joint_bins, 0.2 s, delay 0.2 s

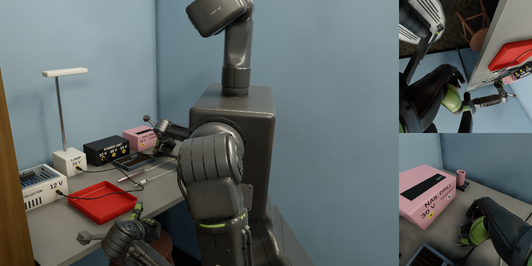R joints 4 45 12 80 2 -76 107, 412 -674 6, 42 -15 -89, -35 -94 -1, 15, tips 17 26 107, 17 68 108, 6 43 74, -10 41 65, -22 40 59. L joints -16 13 -17 130 65 -79 128, 260 -32 98, 11 -97 19, 12 21 97, 14, tips 17 -27 106, 17 -67 107, 7 -44 74, -10 -41 66, -22 -39 59. Torso joints 426. Base. Camera -28 733 624, 16 -93 -33, -98 -18 2

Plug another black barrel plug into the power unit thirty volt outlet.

127 127 130 134 127 119 131 40 128 128 128 128 128 128 128 128 128 128 128 128 128 128 128 128 128 128 128 128 128 128 38 128 128 128 128 128 128 128 128 128 128 128 128 128 128 128 128 128 128 128
